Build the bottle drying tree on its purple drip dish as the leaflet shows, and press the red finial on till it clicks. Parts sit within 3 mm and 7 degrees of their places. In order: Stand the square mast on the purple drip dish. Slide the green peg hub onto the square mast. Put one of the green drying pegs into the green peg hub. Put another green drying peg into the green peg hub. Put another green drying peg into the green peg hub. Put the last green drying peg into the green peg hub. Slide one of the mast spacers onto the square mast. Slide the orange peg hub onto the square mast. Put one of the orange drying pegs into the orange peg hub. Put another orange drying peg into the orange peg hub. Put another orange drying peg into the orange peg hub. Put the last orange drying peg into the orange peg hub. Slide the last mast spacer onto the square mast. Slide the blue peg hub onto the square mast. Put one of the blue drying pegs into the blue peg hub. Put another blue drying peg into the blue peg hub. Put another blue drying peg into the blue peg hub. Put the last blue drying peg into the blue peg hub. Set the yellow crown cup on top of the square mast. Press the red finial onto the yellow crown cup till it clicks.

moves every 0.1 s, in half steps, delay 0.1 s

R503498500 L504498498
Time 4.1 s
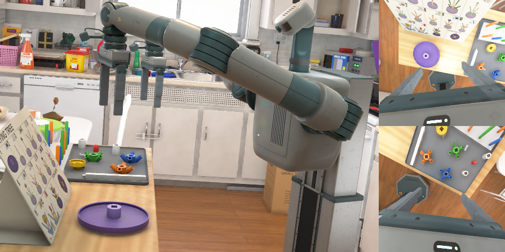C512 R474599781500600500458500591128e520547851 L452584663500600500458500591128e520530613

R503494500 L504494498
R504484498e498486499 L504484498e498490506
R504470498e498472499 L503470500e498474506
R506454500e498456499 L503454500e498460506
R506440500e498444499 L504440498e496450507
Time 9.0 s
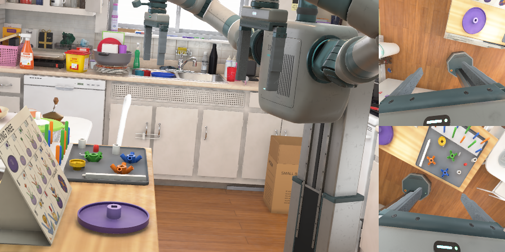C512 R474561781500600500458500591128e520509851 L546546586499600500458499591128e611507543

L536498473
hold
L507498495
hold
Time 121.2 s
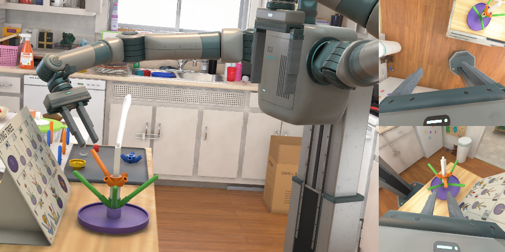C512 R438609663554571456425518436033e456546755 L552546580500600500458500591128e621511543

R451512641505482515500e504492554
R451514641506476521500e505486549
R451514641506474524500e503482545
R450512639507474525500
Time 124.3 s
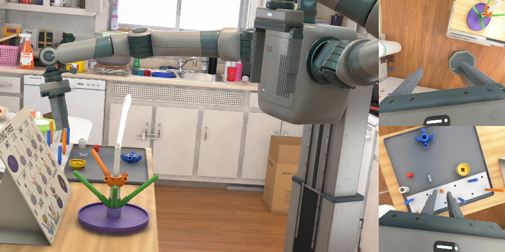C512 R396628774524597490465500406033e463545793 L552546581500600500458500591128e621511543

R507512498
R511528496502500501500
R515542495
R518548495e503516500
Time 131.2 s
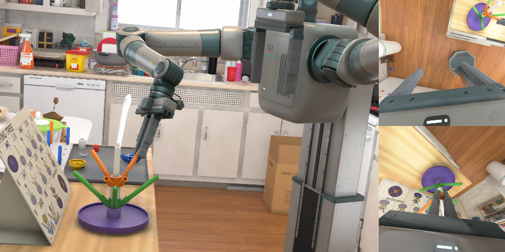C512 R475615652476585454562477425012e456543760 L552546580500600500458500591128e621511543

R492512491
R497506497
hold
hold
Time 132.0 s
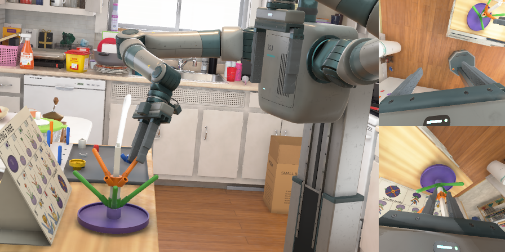C512 R473617650476585453562477425031e456545758 L552546580500600500458500591128e621511543

hold
hold
R507480514
R513460525
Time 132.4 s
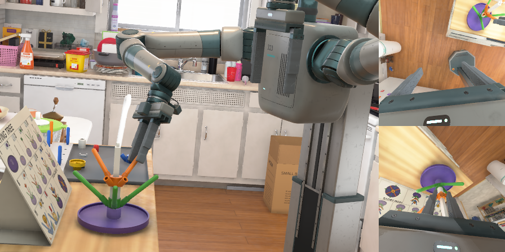C512 R473617651476585453562477425031e456545759 L552546580500600500458500591128e621511543

R514448533
R508448536
R485456551
R459462568
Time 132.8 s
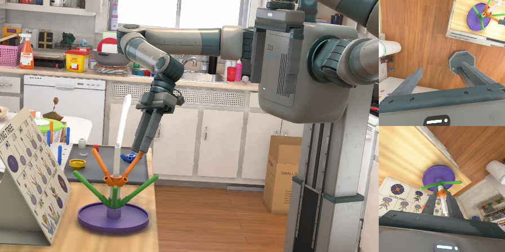C512 R474609656476585453563477425031e456539764 L552546581500600500458500591128e621511543

R431472588500504503500
R410480600500508506500
R398494605500518516500
R389506602500526524500
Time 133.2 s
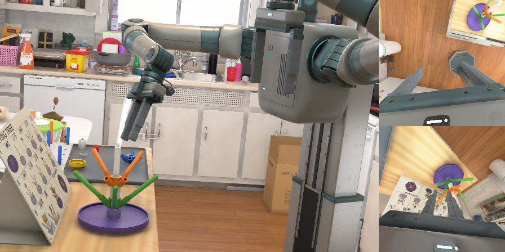C512 R463605669473584454561478424031e458536778 L552546581500600500458500591128e621511543

R388520601502532531500
R385530598502536531500
R385536598504536532500
R386538600502536534500
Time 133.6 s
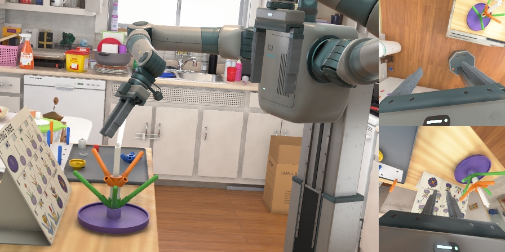C512 R444609685453579461549487414031e462539792 L552546581500600500458500591128e621511543

R388536601502536534500e520538538
R391534604502536534500e519538536
R392534605502536534500e517538526
R395534605501534533500e519540527
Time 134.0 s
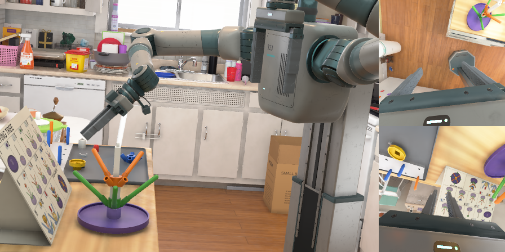C512 R425615701432569474533496406031e465545800 L552546581500600500458500591128e621511543

R393538598500528527500e517534523
R393544589501520520500
R394550569501512511500
R403552550
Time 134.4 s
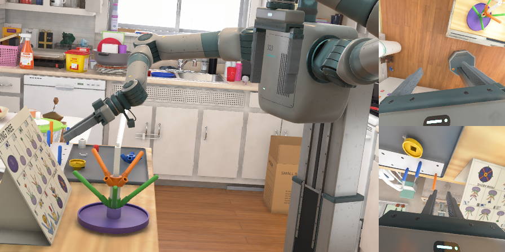C512 R407622716420558485518500402031e469551805 L552546581500600500458500591128e621511543

R420546528
R440536511
R462524501
R479512497
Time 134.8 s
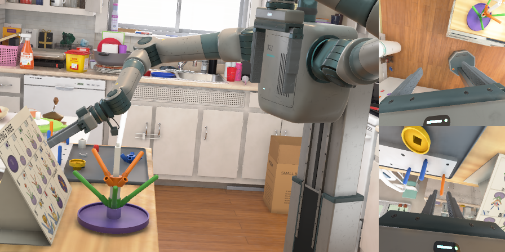C512 R393630721419557486517501401031e469554804 L552546581500600500458500591128e621511543

R490504499
hold
hold
hold
hold
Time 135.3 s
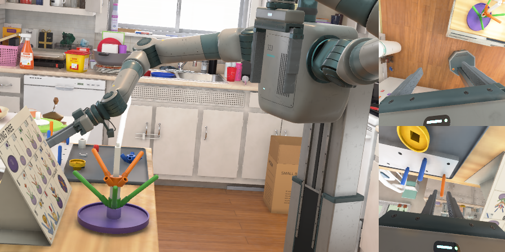C512 R392631721419557486517500401031e469555803 L552546581500600500458500591128e621511543

R503498500
R503498497
hold
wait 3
R490506499
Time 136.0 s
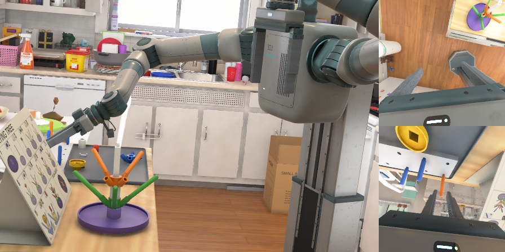C512 R392631720419557486517500401031e468555803 L552546581500600500458500591128e621511543

R479516497
R466524494
R461528493
R464526495
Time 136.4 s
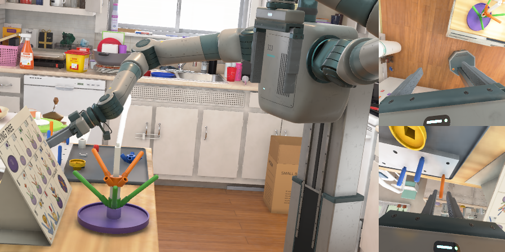C512 R387634719419557486517500401031e467556800 L552546581500600500458500591128e621511543

R471520496
hold
hold
R500500500
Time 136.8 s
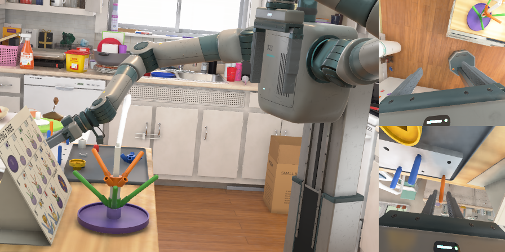C512 R383637719419557486517500401031e467558798 L552546581500600500458500591128e621511543

R502498501499500502469
hold
R502498501
hold
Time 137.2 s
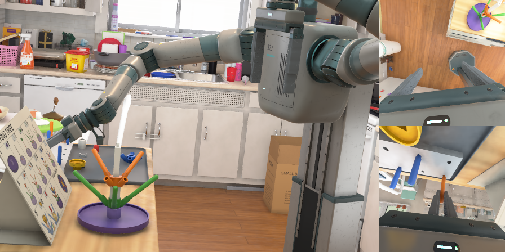C512 R383637719419557486517500401012e467558798 L552546581500600500458500591128e621511543

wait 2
R503474500
R504448498
R511416491e493454508
R524398479498500499500
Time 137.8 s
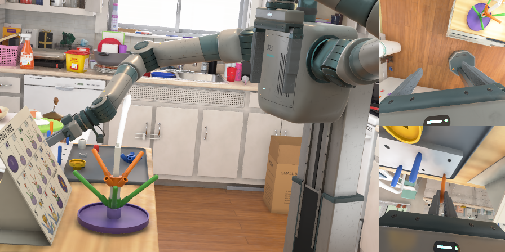C512 R383634719419557486517501401012e467557798 L552546581500600500458500591128e621511543

R546396460
R567402439501498496500
R585418421506490490500
R596432409509484484500
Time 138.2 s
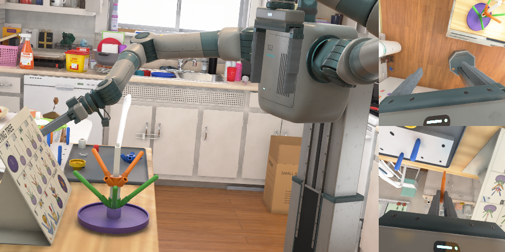C512 R389618713419557486517500402012e466548799 L552546581500600500458500591128e621511543

R598444397513478476500
R595450389514474475500e470442428
R584452380515472473500
R571454373515472471500
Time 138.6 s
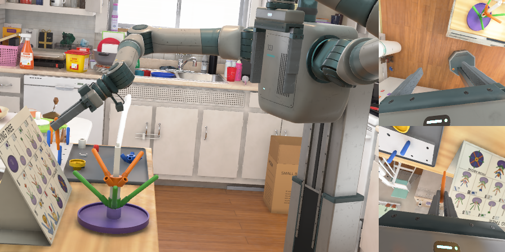C512 R404608697428566481528503404012e462541791 L552546581500600500458500591128e621511543

R556458366515472471500
R543458362515472471500
R533462359514470472500
R529466358514470472500
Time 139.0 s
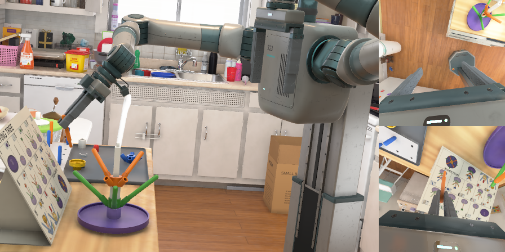C512 R415601673444580477545506411012e456529769 L552546581500600500458500591128e621511543

R532478358512472471500
R540488357512472471500
R555504362514472472500
R566516367512472474500e517510353
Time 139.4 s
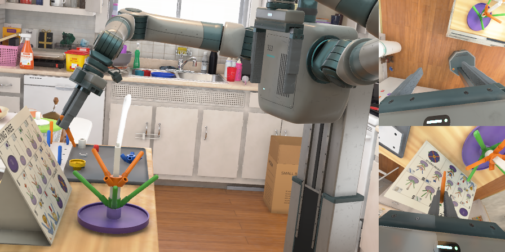C512 R419598652460589477558505419012e456526752 L552546580500600500458500591128e621511543

R578532377512472474500e524518357
R584540385512472474500
R585546396510476477500
R580544408509480481500
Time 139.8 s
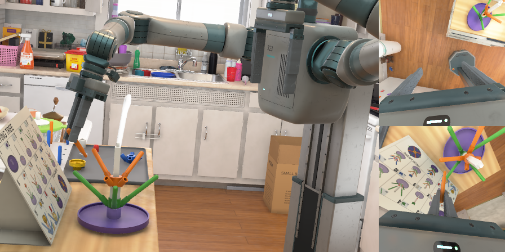C512 R431602630478595480571501429012e459528728 L552546580500600500458500591128e621511543

R566540430505488488500
R551532451502492494500
R532522475
R518512492
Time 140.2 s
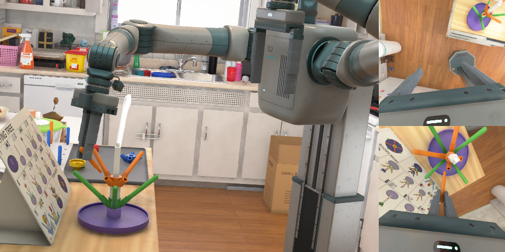C512 R442609617489598482577497436012e464534713 L552546580500600500458500591128e620511543

hold
hold
R502500504
hold
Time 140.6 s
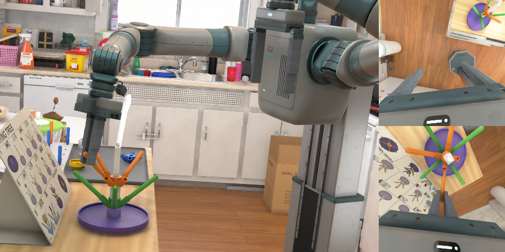C512 R445611615489598482577497437012e465535712 L552546581500600500458500591128e620511543

hold
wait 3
R502496507
hold
hold
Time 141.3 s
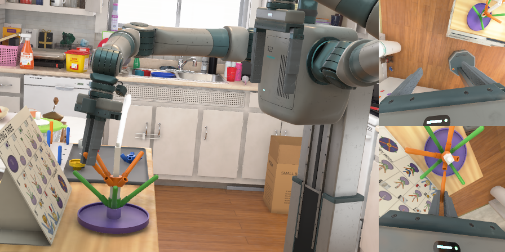C512 R445611615489598482577497437012e465536712 L552546580500600500458500591128e620511543

hold
hold
R501502508
R502504513
R505510515
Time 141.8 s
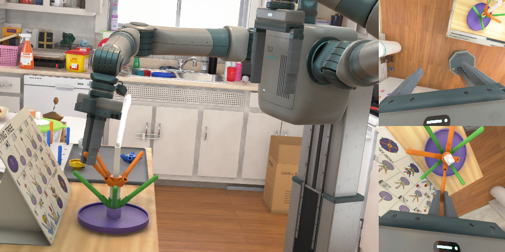C512 R445611616489598482577497437012e465535712 L552546580500600500458500591128e620511543

R510512516
R512516516
R514518517
R515520519
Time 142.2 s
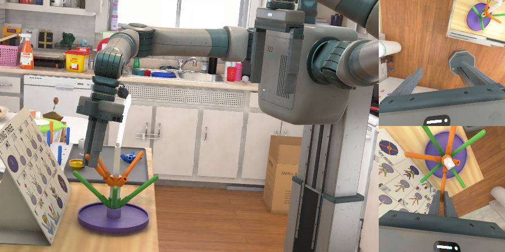C512 R446614618489598482577497437012e464537714 L552546581500600500458500591128e620511543

R514518517
R511512512
R506506508
hold
